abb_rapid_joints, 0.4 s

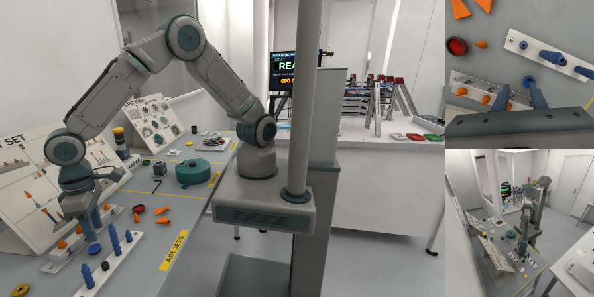R joints -54 38 -5 95 3 49 19, 408 416 49, -1 -2 -100, -48 88 -1, 37. Torso joints 512. Base. Camera -36 757 420, 26 -90 -35, -96 -26 -5
MoveAbsJ [-53.8,37.7,-4.9,94.8,3.4,48.7,18.9], vmax, fine, tool0;
g_MoveTo 37.1;
Set_torso [512.4];
Set_base [0.0,0.0,0.0];

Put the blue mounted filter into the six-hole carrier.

MoveAbsJ [-55.3,39.7,-5.6,91.9,4.4,48.9,16.8], vmax, fine, tool0;
